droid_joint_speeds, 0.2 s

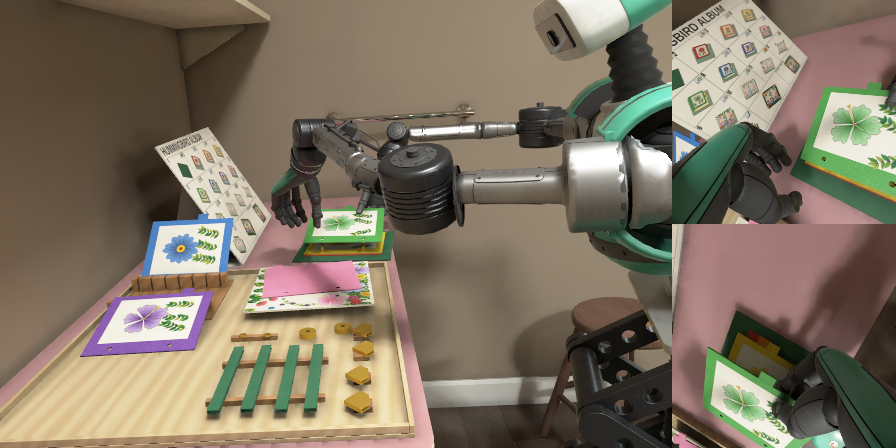R joints 95 70 -79 78 116 -70 92, 611 -336 65, 16 92 -36, 21 -38 -90, 0, tips 15 40 123, 21 51 125, 2 49 125, -12 47 121, -27 47 109. L joints 101 -1 -73 53 71 -61 26, 668 -149 99, -10 -18 -98, -86 50 -1, 31, tips 15 -24 125, 21 -70 125, 3 -70 125, -13 -71 121, -28 -72 109. Torso joints 131. Base. Camera 262 896 385, 31 -92 -26, -95 -30 -7

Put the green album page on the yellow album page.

[0.00, 0.02, -0.01, 0.06, -0.05, 0.06, 0.06, 1.00, 0.000, 0.000, 0.000, 0.000, 0.000, 0.000, 0.000, 0.000, 0.000, 0.000, 0.000, 0.000, 0.000, 0.000, 0.000, 0.00, 0.00, 0.00, 0.00, 0.00, 0.00, 0.00, 0.68, 0.000, 0.000, 0.000, 0.000, 0.000, 0.000, 0.000, 0.000, 0.000, 0.000, 0.000, 0.000, 0.000, 0.000, 0.000, 0.000, 0.000, 0.000, 0.00]
